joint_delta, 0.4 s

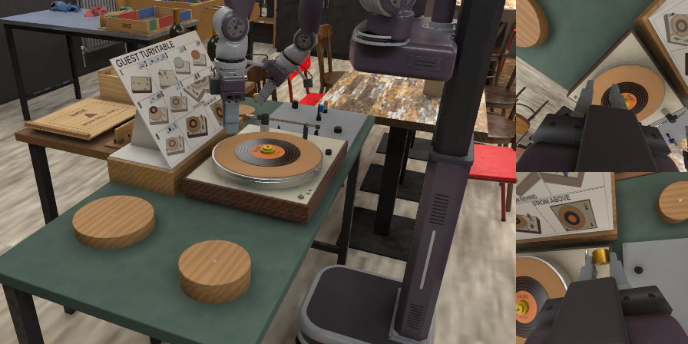R joints -38 29 63 82 29 -28 3, 419 24 147, 54 13 -83, 11 -99 -8, 28. L joints 40 31 31 98 2 19 -8, 339 422 212, 1 0 -100, 56 -83 1, 32. Torso joints 883. Base. Camera -88 1332 608, 32 -83 -46, -93 -38 2

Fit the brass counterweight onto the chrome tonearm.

R410687393390754394362490 L499499500501500500501500 B500500500
